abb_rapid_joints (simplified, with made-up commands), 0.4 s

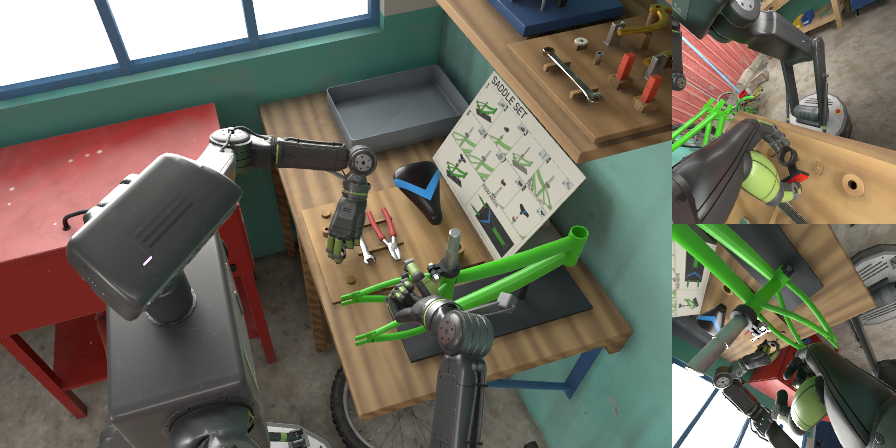R joints 51 22 -50 106 92 -70 148, 399 105 1064, -15 98 10, -6 9 -99, 8, tips 17 31 106, 18 63 108, 7 43 74, -10 40 66, -22 39 59. L joints 39 65 -51 86 106 -95 -113, 350 366 836, -1 0 -100, 61 79 -1, 52, tips 15 -13 125, 24 -80 125, 6 -79 125, -10 -41 57, -21 -41 52. Torso joints 438. Base. Camera 153 -462 1898, 14 64 -75, 96 -28 -5
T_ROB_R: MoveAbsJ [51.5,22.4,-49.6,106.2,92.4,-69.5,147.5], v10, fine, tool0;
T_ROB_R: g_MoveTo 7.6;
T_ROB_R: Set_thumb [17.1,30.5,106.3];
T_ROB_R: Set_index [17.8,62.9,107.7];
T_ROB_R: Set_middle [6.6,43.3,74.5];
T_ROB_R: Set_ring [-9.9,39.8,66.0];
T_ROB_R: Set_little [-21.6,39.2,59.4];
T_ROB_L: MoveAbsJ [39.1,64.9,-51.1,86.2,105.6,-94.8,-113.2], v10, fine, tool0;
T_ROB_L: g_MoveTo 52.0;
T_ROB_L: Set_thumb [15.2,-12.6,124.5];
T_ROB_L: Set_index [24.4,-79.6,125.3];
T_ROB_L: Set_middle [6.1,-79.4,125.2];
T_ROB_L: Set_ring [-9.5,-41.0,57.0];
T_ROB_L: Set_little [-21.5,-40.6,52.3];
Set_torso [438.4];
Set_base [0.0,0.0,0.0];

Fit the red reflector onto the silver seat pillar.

T_ROB_R: Set_thumb [17.1,31.2,106.6];
T_ROB_R: Set_index [17.7,63.0,108.1];
T_ROB_R: Set_middle [6.6,43.4,74.6];
T_ROB_R: Set_ring [-9.9,39.9,65.8];
T_ROB_R: Set_little [-21.4,39.8,59.1];
T_ROB_L: MoveAbsJ [42.4,70.2,-48.5,94.1,112.5,-89.4,-94.2], v200, fine, tool0;
T_ROB_L: g_MoveTo 37.0;
T_ROB_L: Set_thumb [16.3,-27.8,123.1];
T_ROB_L: Set_index [23.6,-71.9,124.6];
T_ROB_L: Set_middle [6.1,-71.5,123.3];
T_ROB_L: Set_ring [-10.2,-43.5,55.6];
T_ROB_L: Set_little [-21.7,-42.3,50.8];
Set_base [-0.1,-0.1,0.0];
